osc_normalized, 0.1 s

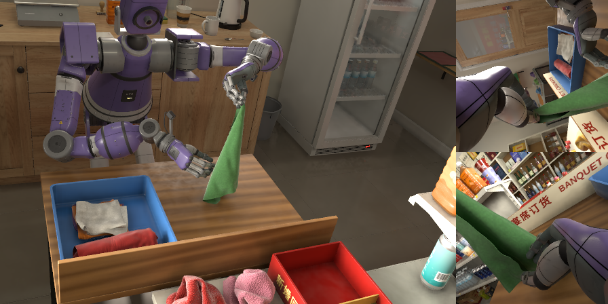R 489 162 101, 21 93 -31, 97 -22 0, 24, tips 15 28 124, 21 66 125, 4 66 126, -13 67 122. L 515 214 326, 89 -10 -44, 11 99 0, 0, tips 14 -41 125, 20 -51 126, 4 -47 125, -12 -47 121. Base. Camera 1634 -404 927, -75 41 -52, 39 91 16

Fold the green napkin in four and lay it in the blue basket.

[0.001, 0.023, -0.009, 0.000, 0.000, 0.000, 0.50, 0.000, 0.000, 0.000, 0.000, 0.000, 0.000, 0.000, 0.000, 0.000, 0.000, 0.000, 0.000, 0.000, 0.000, 0.000, 0.000, 0.000, 0.000, 1.00, 0.000, 0.000, 0.000, 0.000, 0.000, 0.000, 0.000, 0.000, 0.000, 0.000, 0.000, 0.000, 0.000, 0.000, 0.000]
